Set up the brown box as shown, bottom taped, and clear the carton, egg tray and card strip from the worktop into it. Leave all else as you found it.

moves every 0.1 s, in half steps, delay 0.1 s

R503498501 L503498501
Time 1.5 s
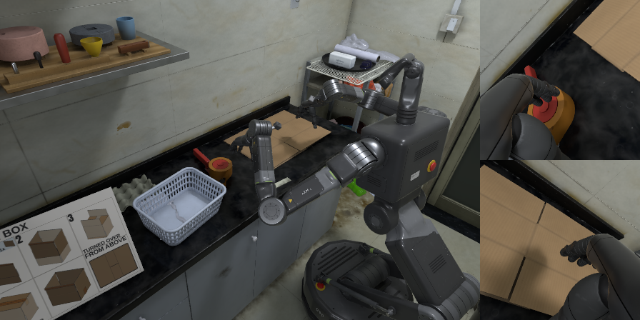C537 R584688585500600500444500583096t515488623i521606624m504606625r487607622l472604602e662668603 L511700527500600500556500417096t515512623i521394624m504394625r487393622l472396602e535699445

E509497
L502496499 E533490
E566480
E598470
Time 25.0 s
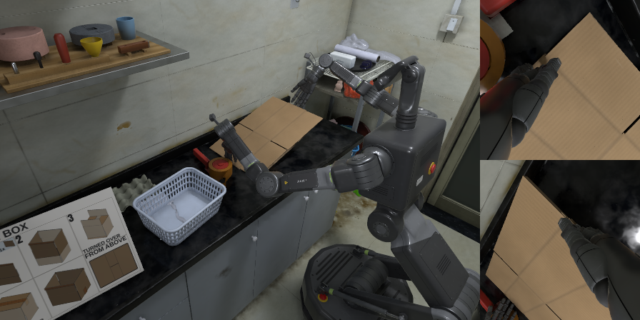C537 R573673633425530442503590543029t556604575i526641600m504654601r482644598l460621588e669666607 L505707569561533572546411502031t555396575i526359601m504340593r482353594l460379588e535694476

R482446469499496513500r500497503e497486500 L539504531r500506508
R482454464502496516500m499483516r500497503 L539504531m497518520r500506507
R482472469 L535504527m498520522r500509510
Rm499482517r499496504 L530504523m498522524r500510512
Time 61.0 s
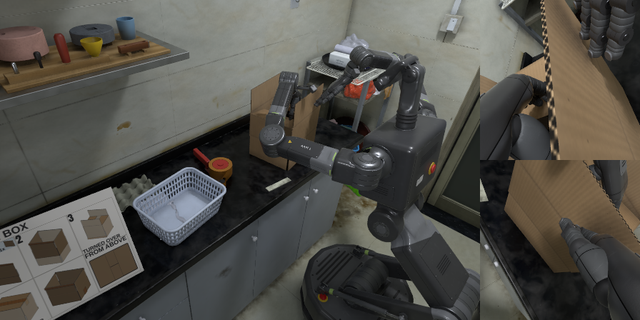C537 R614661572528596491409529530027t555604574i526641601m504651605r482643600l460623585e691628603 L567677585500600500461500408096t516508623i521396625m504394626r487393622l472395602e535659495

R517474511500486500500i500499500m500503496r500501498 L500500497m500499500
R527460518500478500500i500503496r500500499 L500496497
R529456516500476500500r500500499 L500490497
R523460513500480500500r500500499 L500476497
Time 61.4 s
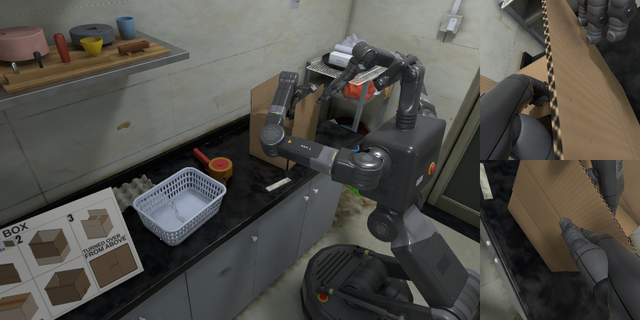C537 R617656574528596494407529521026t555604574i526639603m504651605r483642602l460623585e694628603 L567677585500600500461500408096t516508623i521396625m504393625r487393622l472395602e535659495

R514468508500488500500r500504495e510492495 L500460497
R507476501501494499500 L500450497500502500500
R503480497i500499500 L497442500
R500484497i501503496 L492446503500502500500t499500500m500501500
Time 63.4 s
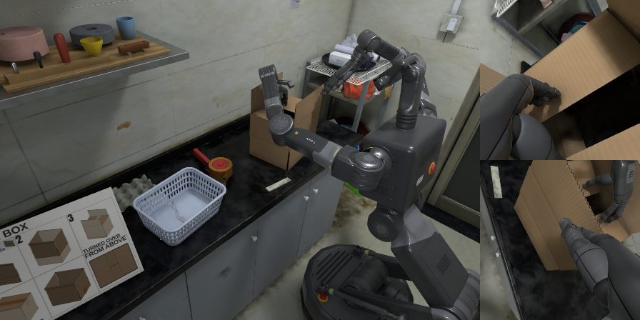C537 R621647577529596497405529511027t555604574i526640601m504651605r483642602l460623585e696626602 L552678597500600500443500418096t516513622i521397625m504392625r487393622l472395602e544655506

Lt499499500m500502501
L500504494
Lt499498500m500503501
Lt499497501
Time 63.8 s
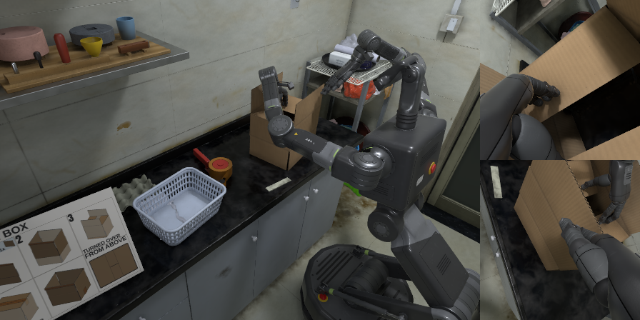C537 R621647577529596497405529511027t555604574i526640601m504651605r483642602l460623585e696626602 L552678596500600500443500418096t515513622i521395625m504393625r487393622l472395602e544656506

Lt500495501
Lt500494502
Lm500503501
R498498496 Lt500496501
Lt500498500
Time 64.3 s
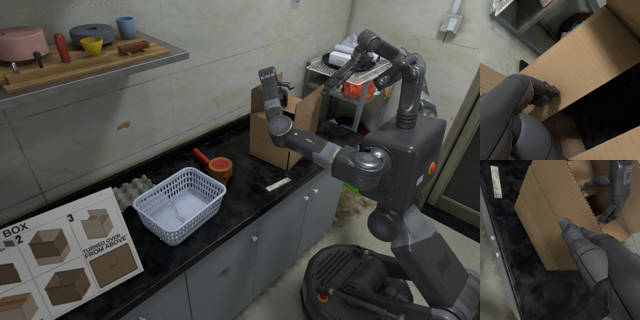C537 R621647577529596497405529511027t555604574i526640601m504651605r483642602l460623585e696626602 L552678596500600500443500418096t515510623i521395625m504394625r487393622l472395602e544656506

Lt500498500
hold
hold
Lt500497501
hold
hold
Lt500498500m500501500
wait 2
Lt500498501
L500502497
hold
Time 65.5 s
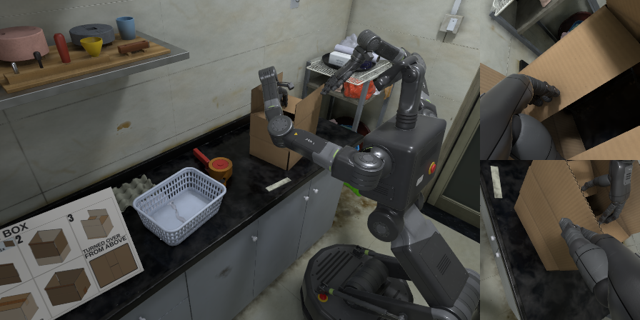C537 R621647577529596497405529511027t555604574i526641601m504651605r483642601l460623585e696626602 L552679596500600500443500418096t515509623i521395625m504394625r487393622l472395602e544656506

hold
Lt500499500
Ri500499500
Ri501503496
hold
Lm499500500
hold
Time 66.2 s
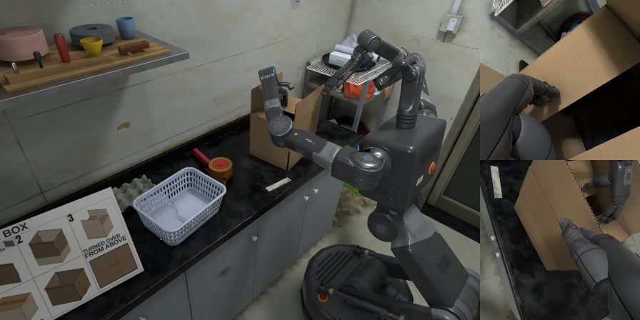C537 R621647577529596497405529511026t555604574i526639602m504651605r483642601l460623585e696626602 L552679596500600500443500418096t515509623i521395625m504394625r487393622l472395602e544656506

Ri500499500
Ri500503496 Lt501499500
hold
Lm500499501
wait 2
Ri500499500
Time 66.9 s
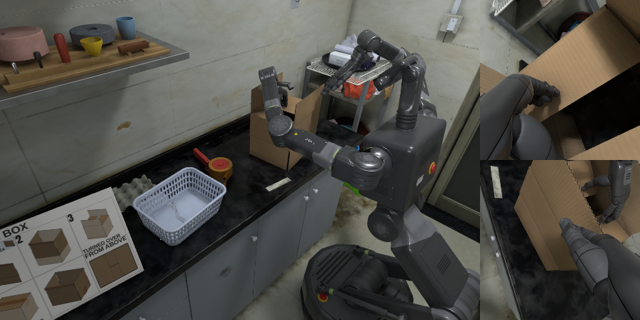C537 R621647577529596497405529511027t555604574i526641600m504651605r483642601l460623585e696626602 L552679596500600500443500418096t516509623i521395625m504394626r487393622l472395602e544656506

Ri500503496 Lm500499499
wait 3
Ri500499500 Lm499499500
Ri501502497
Ri501503496
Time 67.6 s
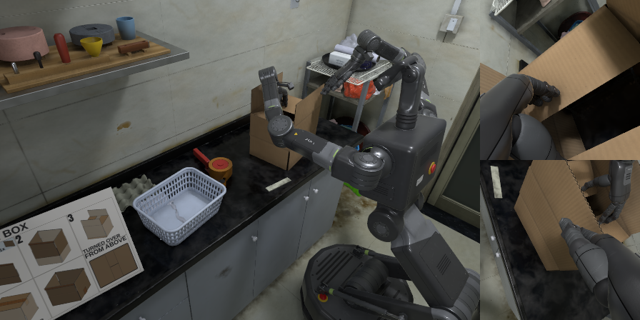C537 R621647577529596497405529511027t555604574i527640602m504651605r483642601l460623585e696626602 L552679596500600500443500418096t516509623i521395625m504394625r487393622l472395602e544656506

hold
hold
hold
Ri500503496
hold
hold
hold
hold
Lm500498500
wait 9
Rm500504495 Lm500498501
Ri500499500
Ri500503496
Rm500502497
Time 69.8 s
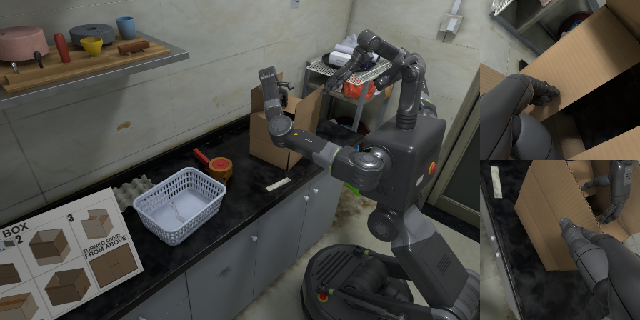C537 R621647577529596497405529511027t555604574i526639602m504653603r483642601l460623585e696626602 L552679596500600500443500418096t516509623i521395625m504394626r487393622l472395602e544656506

Rm500502497 Lm499498499
hold
Rm500502497
Ri500499500m500503496
Ri501503496
hold
Rm500502497
Lm500499499
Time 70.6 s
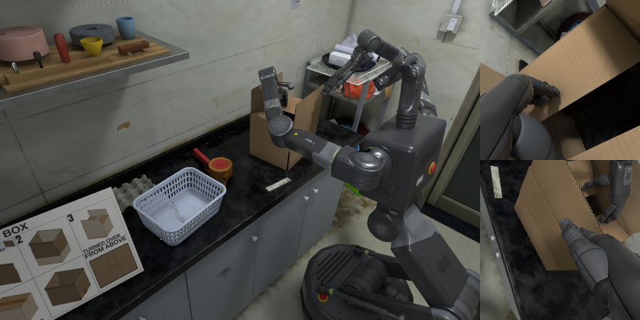C537 R621647577529596497405529511028t555604574i527641601m504652604r483643601l460623585e696626602 L552679596500600500443500418096t516509623i521395625m504393626r487393622l472395602e544656506

hold
Ri500499500m500504495
Ri500503496m500504495
hold
